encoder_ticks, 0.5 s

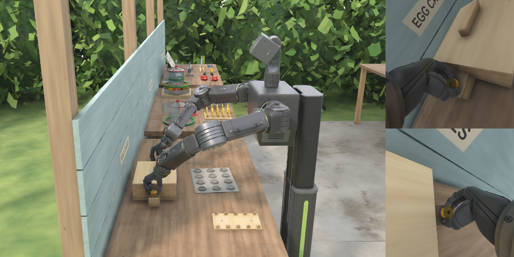R joints 79 39 -109 95 40 -74 110, 564 -215 63, 0 0 -100, 81 -59 0, 26, tips 11 20 104, 21 58 105, 4 58 105, -8 33 53, -18 33 48. L joints 91 35 -126 93 54 -25 52, 561 118 63, -1 0 -100, -83 56 1, 24, tips 16 -20 104, 21 -56 105, 5 -58 105, -8 -33 54, -18 -33 48. Torso joints 785. Base. Camera 437 1704 882, -3 -95 -32, -100 3 0
2947,2492,812,3132,2499,1201,3302,26,11,20,104,21,58,105,4,58,105,-8,33,53,-18,33,48,3079,2450,620,3104,2660,1768,2635,24,16,-20,104,21,-56,105,5,-58,105,-8,-33,54,-18,-33,48,785,0,0,2048

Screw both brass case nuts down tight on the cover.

3067,2594,636,3123,2630,1757,2648,26,13,20,104,20,57,105,5,58,105,-8,34,56,-18,32,50,2949,2363,805,3108,2500,1201,3276,25,12,-22,104,20,-58,105,5,-58,105,-8,-34,56,-18,-33,51,786,0,0,2048
